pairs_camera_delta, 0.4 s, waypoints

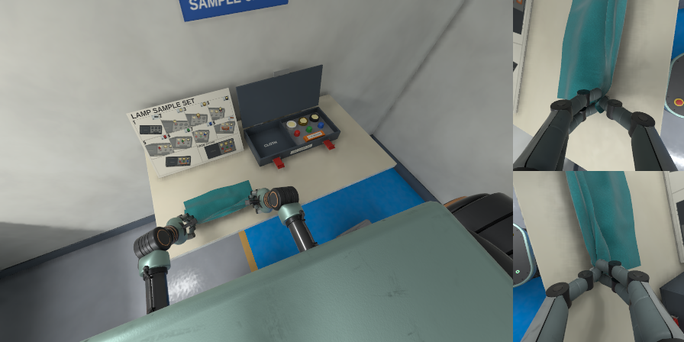R -12 127 831, -41 19 89, -17 -98 13, 0, tips 0 -4 145, 12 4 147, -12 8 146. L -250 202 783, 13 2 99, 44 90 -8, 0, tips 0 9 146, 12 -4 148, -12 -7 146. Base. Head -20 57. Camera 808, 0 -54 -84

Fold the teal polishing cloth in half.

R: position x=+5 y=+18 z=+2 rotation rx=+2.0 ry=-0.3 rz=+1.0 thumb thumb_x=+0 thumb_y=+15 thumb_z=-8 index index_x=+0 index_y=-13 index_z=-6 middle middle_x=+0 middle_y=-11 middle_z=-5 | L: position x=+5 y=+19 z=+2 rotation rx=+2.0 ry=-0.7 rz=-0.5 thumb thumb_x=+0 thumb_y=-10 thumb_z=-4 index index_x=+0 index_y=+10 index_z=-5 middle middle_x=+0 middle_y=+3 middle_z=-1 | base forward=+0 left=+0 turn_left=+0.0
